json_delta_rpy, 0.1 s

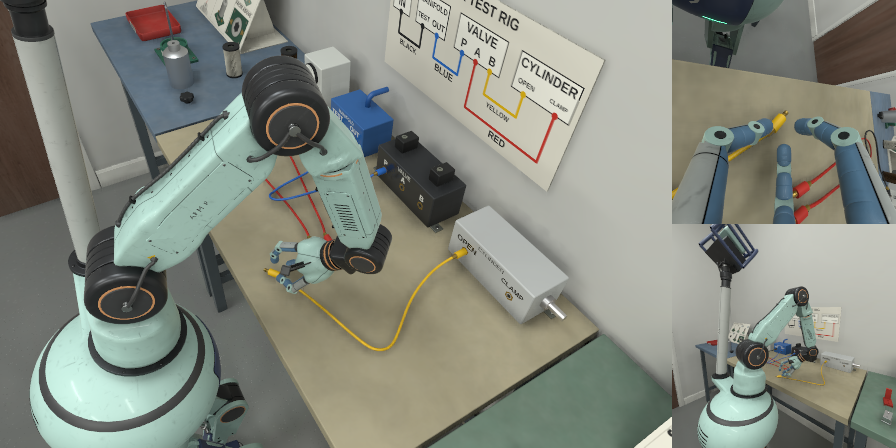R 259 81 44, -46 59 -66, 47 80 38, 29, tips 0 -23 147, 19 11 147, -20 11 147. Base. Camera 45 -589 924, 31 61 -73, 90 -43 2

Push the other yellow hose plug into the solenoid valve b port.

{"arm": {"position": {"x": -2.8, "y": 4.4, "z": -5.1}}}
